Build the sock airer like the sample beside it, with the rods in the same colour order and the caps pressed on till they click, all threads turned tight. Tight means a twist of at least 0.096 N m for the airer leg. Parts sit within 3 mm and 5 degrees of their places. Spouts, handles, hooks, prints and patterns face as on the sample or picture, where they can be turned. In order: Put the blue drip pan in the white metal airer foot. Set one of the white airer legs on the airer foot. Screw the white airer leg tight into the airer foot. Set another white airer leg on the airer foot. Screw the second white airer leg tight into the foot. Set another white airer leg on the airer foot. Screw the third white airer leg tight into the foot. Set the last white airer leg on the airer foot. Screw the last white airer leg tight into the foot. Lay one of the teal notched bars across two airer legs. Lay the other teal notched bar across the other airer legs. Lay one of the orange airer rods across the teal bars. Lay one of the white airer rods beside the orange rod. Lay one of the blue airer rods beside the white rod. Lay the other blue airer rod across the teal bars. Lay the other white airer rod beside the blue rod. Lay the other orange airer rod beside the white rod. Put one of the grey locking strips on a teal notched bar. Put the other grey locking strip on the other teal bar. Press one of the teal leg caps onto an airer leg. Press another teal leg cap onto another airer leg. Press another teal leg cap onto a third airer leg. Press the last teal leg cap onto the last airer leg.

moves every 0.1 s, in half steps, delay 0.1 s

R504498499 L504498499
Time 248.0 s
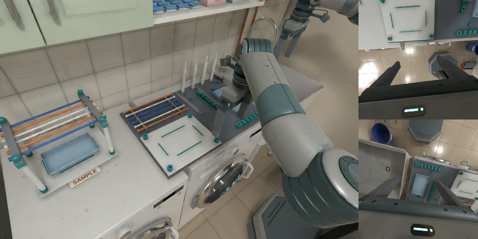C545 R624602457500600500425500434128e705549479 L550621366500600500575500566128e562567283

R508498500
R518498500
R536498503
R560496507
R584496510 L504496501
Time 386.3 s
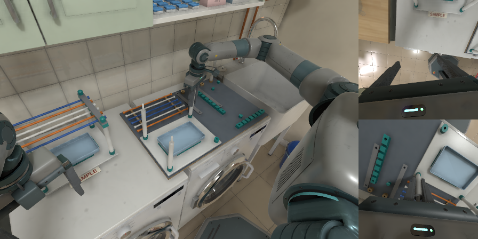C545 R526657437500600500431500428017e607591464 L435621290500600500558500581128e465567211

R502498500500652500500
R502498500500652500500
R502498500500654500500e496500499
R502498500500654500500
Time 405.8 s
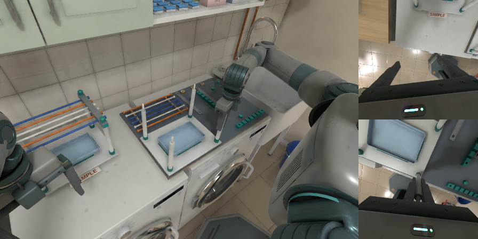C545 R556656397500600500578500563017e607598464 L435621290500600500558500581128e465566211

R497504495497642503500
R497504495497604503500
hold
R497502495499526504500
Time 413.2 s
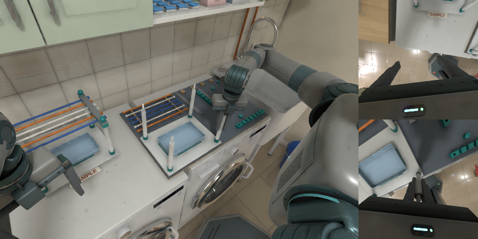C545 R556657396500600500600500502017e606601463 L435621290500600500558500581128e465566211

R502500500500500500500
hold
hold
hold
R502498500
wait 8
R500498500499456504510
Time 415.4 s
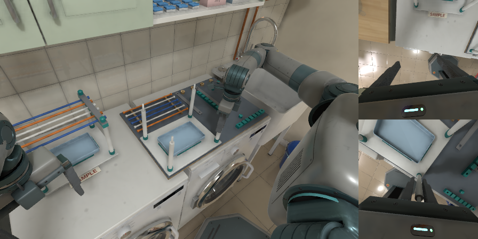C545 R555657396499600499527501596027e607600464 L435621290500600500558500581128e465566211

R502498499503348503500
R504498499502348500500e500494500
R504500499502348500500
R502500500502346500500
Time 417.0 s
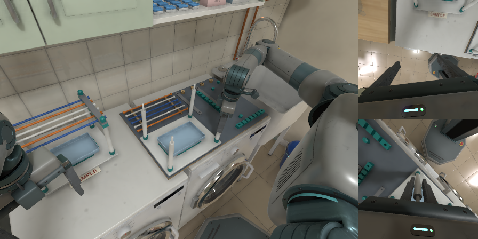C545 R555657396498600500492500400027e607596464 L435621290500600500558500581128e465566211

R502498500500522500487
R502500500498596500500
R502500499498634500500e498502500
R503500497496648501495
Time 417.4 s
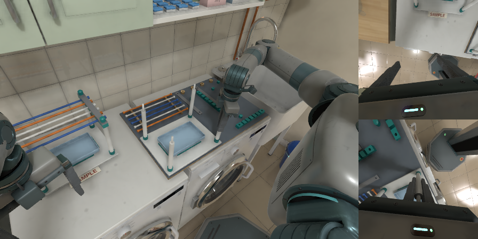C545 R555657397498600500486500401018e607596464 L435621290500600500558500581128e465566211

R503500497496654501500
R501500494496654501500
R501500494494654501500e504508499
R500500492493654502500
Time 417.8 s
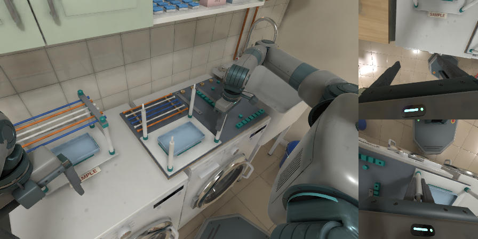C545 R556657397499600501418500443017e606597464 L435621290500600500558500581128e465566211

R500500492493656502500
R498500491493656502500
R498500491493656504500e510506500
R496500491495654505500
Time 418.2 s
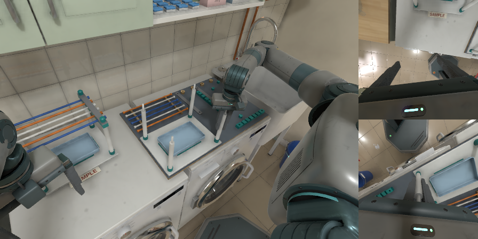C545 R556657397500600501403500522017e606598464 L435621290500600500558500581128e465566211

R494500492495654505500
R494500492495654505500
R493500494497656505500
R493500494497656503500e504506501
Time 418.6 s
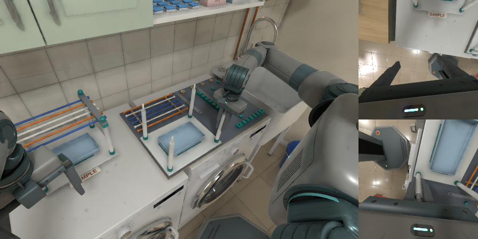C545 R557657397500600500451500587017e607599464 L435621290500600500558500581128e465567211

R493500496497656503500
R493500496497656503500
R493500496497656503500
R492500498497656503500
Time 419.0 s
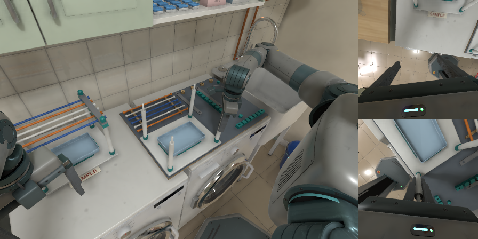C545 R557657396500600500532500595017e607600464 L435621290500600500558500581128e465567211

R492500498497654503500e500508498
R492500498497654503500e504508501
R494500501497650503500e506502501
R494500501497614503500
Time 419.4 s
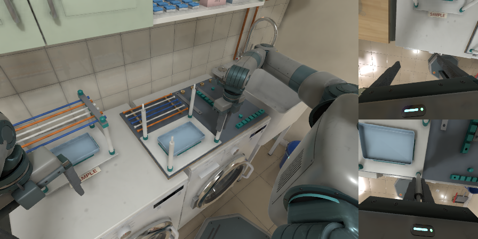C545 R556657396500600500591500541017e606601463 L435621290500600500558500581128e465566211

R496500501497568503500
hold
hold
hold
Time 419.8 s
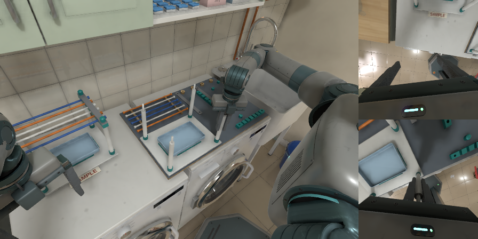C545 R556657396500600500600500503017e606601463 L435621289500600500558500581128e465567211

hold
R502500500500500500500
hold
hold
hold
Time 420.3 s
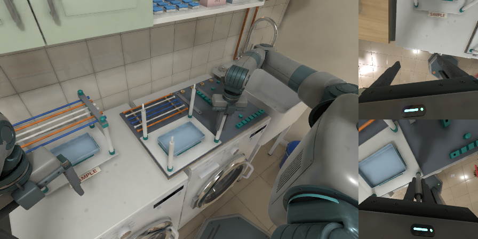C545 R556657396500600500600500503017e606601463 L435621290500600500558500581128e465567211

R502498500
hold
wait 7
R498500500499456504510
R496500501499410504500
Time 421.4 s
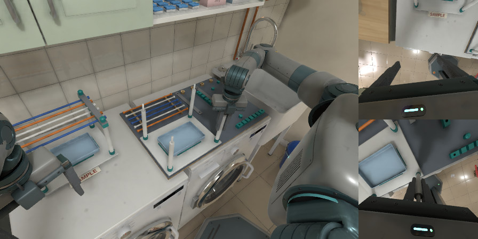C545 R556657396500600500600500506020e606601463 L435621290500600500558500581128e465567211

R496500501499370504500
R500500500501354502500e504494501
R502498499501350502500
R502498499502348500500
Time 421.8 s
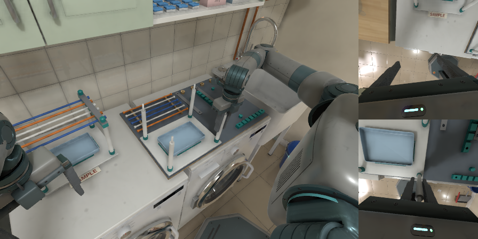C545 R555657396498600500570502572027e607600463 L435621290500600500558500581128e465567211

R502498500502348500500
R502498500502346500500e501490502
R502498500503346503500
R504498501503346503500
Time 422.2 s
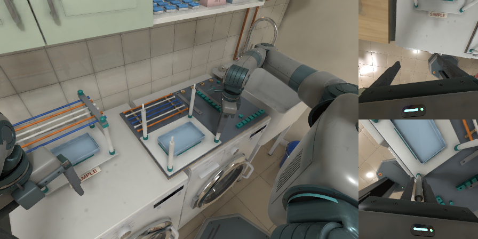C545 R555657396498600499494500600027e607599464 L435621290500600500558500581128e465567211

R504500499504348501500
R504500499502348500500e502494500
R502500499502348500500
R502498500502346500500
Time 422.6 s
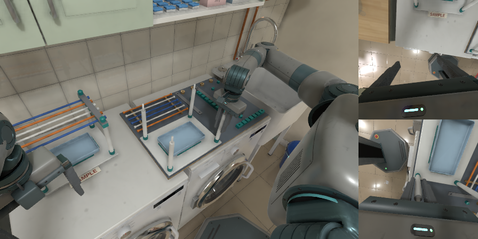C545 R555657396498600499422499563027e607598464 L435621290500600500558500581128e465567211

R502498500504346501500
R502498500504346501500e500494502
R502498499504346501500
R502498499502348500500
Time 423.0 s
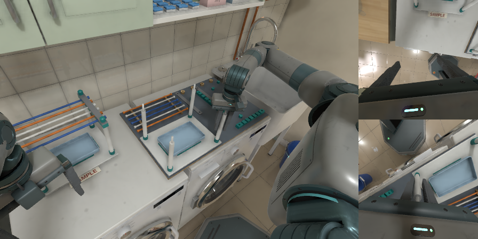C545 R555657396498600500401498484027e607597464 L435621290500600500558500581128e465567211

R502500500502348500500e500490500
R502500500502348500500
R502500500504346501500
R502498499504346501500
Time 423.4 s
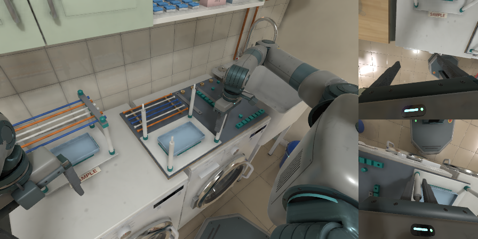C545 R555657396498600499445499416027e607596464 L435621290500600500558500581128e465567211

R502498499504346501500
R502498500502362500500e500494500
R502498500500440500500
R504498501500530500487
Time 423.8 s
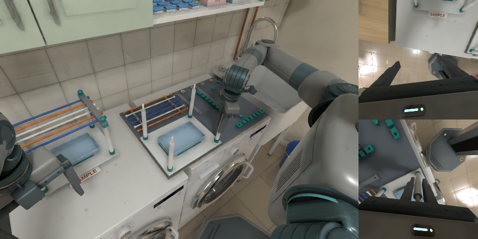C545 R555657396498600499514500401027e607596464 L435621290500600500558500581128e465567211

R504500501498602500500
R504500499498636500500e500502500
R503500497496648499495
R503500495496652501500
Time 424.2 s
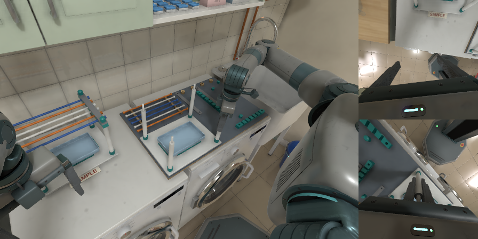C545 R555657397498600501456500410017e607596464 L435621290500600500558500581128e465567211

R503500495496654501500
R502500492494656501500
R502500492493656502500e508510500
R500500490493656502500e504506499
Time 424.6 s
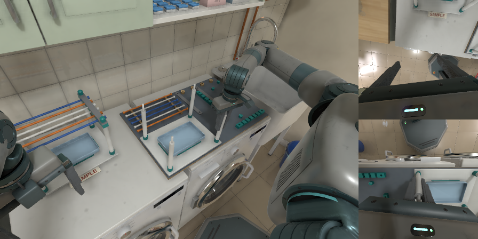C545 R556657397499600502404500473017e606597464 L435621290500600500558500581128e465567211

R499500489493654504500e508508500
R497500489493654504500e508512500
R496500491495654505500e506510499
R494500490495656505500e506510499
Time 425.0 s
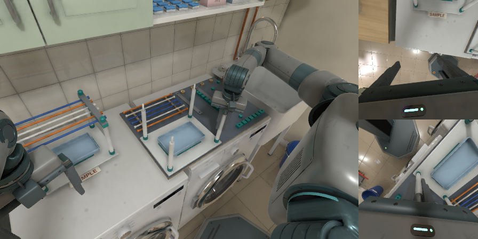C545 R556657397500600501415500553017e607598464 L435621290500600500558500581128e465566211

R494500492497656505500e506508501
R493500494497656503500
R493500494497654503500
R493500496497654503500
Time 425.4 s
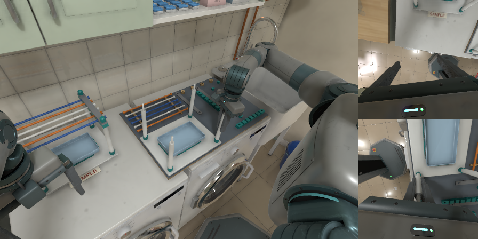C545 R557657397500600500482500598017e607599464 L435621290500600500558500581128e465567211

R493500496497656503500
R492500498497656503500e502508499
R492500498497656503500e504504501
R492500498497656503500e502502500
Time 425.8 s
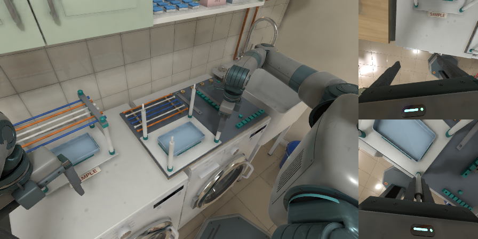C545 R557657396500600500561500579017e607600463 L435621290500600500558500581128e465566211

R492500500497656503500
R494500501497648503500
R494500501497608503500
R494500501497564503500
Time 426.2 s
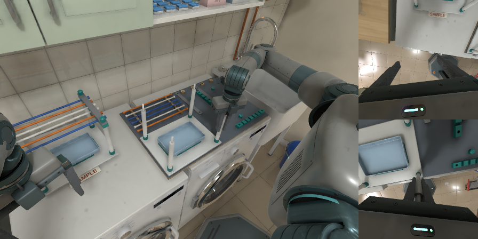C545 R556657396500600500599500514017e606601463 L435621289500600500558500581128e465567211

R496500501
hold
hold
hold
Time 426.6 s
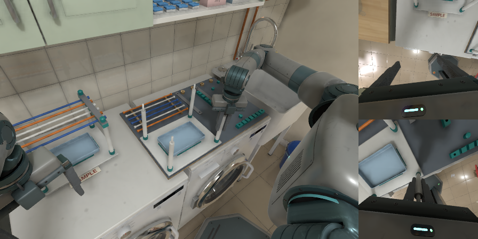C545 R556657396500600500600500502017e606601463 L435621290500600500558500581128e465567211

R502500500500500500500
hold
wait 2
R502498500
hold
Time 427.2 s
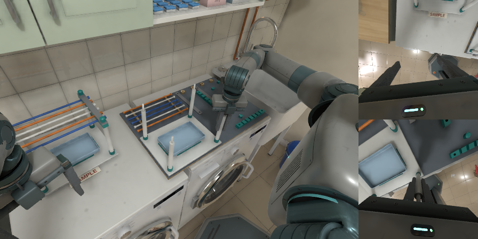C545 R556657396500600500600500502017e606601463 L435621290500600500558500581128e465567211

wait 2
R502498500500492502510
R498500500499454504500
R498500501499410504500
R498500501500374502500
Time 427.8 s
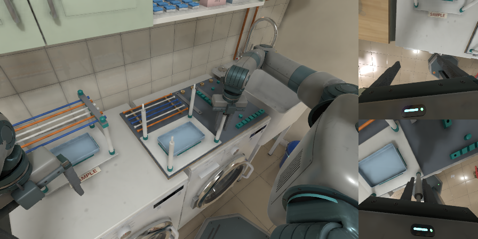C545 R556657396499600500599501514027e607602463 L435621290500600500558500581128e465567211

R500500500501358502500e504494501
R502500500501350502500
R502498499501348502500
R502498500502346500500
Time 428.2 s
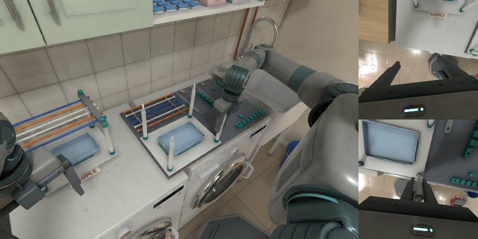C545 R555657396498600499562502578027e607601464 L435621290500600500558500581128e465567211

R502498500504346501500e500494502
R502498500504346501500
R502498499504348501500
R502498499502348500500e500488502
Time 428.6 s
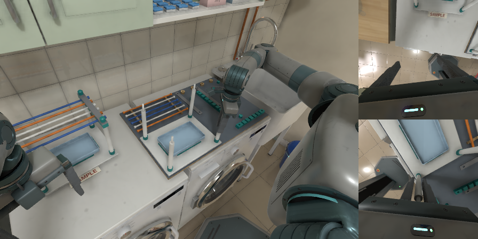C545 R555657396498600500484500599027e607600464 L435621290500600500558500581128e465567211

R502500499502348500500
R502500500502346500500
R502500500501346502500
R502498500501346502500
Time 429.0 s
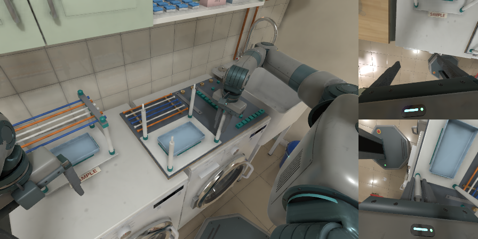C545 R555657396499600500416499554027e607599464 L435621290500600500558500581128e465567211

R502498500502346500500e501490502
R504498499504348501500
R502498500504348501500
R502498499504348501500
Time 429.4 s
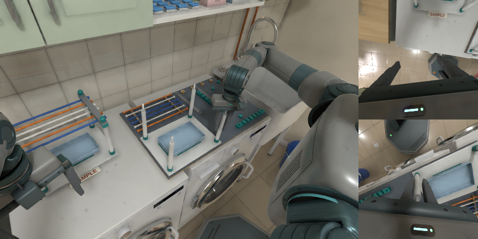C545 R555657396498600499403498474027e607598464 L435621290500600500558500581128e465567211

R502498500504346501500
R504500501502346500500e502492500
R504500501502346500500
R502500500502348500500
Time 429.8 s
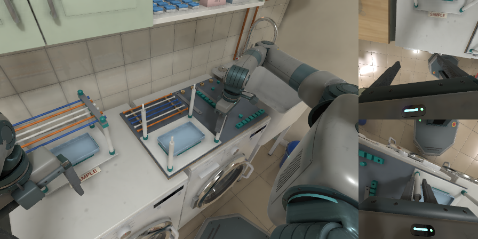C545 R555657396498600499454499411027e607597464 L435621290500600500558500581128e465567211

R502498499502362500500
R502498499502440500500
R502498499500528500487e500496502
R502500500498602500500
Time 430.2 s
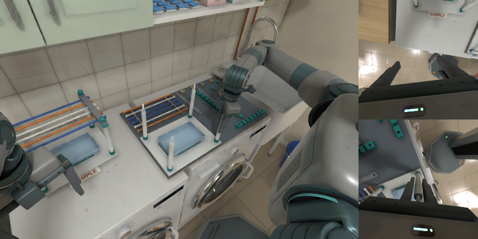C545 R555657396499600499513500401024e607596464 L435621290500600500558500581128e465567211

R502500499498636501500
R503500497498648501495
R503500497496652501500
R501500494496654501500e502508500
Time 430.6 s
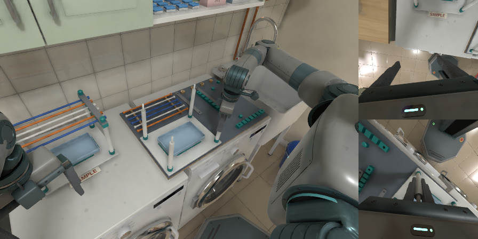C545 R555657397498600501447500415017e607597464 L435621290500600500558500581128e465567211

R501500494494654501500
R500500492493654502500
R500500492493654502500
R498500491493656502500e506510499
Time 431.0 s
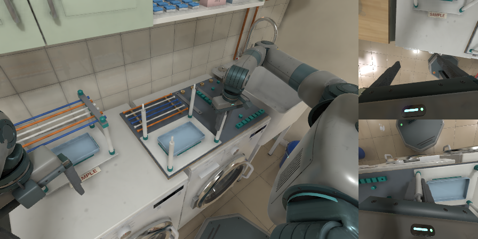C545 R556657397499600502402500483017e606598464 L435621290500600500558500581128e465567211

R498500491493656504500e510504500
R496500491495656505500
R496500493495654505500
R494500492497654505500
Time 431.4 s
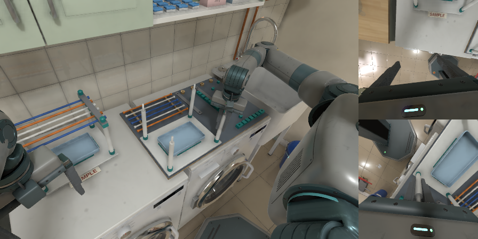C545 R556657397500600500421500562017e607599464 L435621290500600500558500581128e465567211

R493500494497654503500
R493500494497654503500e500510498
R493500496497654503500e500504498
R493500496497656503500
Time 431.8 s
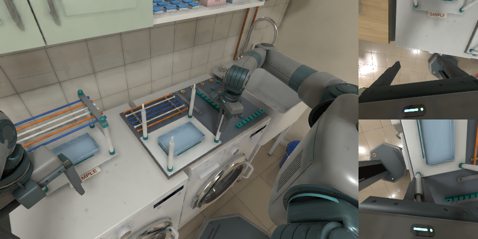C545 R557657396500600500493500600017e607600464 L435621290500600500558500581128e465567211

R492500498497656503500
R492500498497656503500
R492500498497654503500
R494500499497654503500e502508499
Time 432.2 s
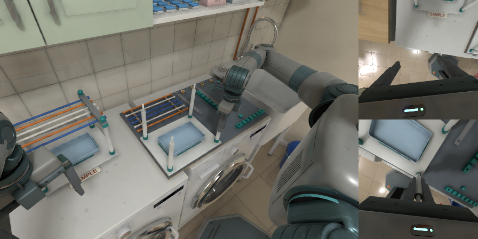C545 R556657396500600500569500572017e606601463 L435621290500600500558500581128e465567211

R494500501497646503500
R494500501497608503500
R496500501497564503500
hold
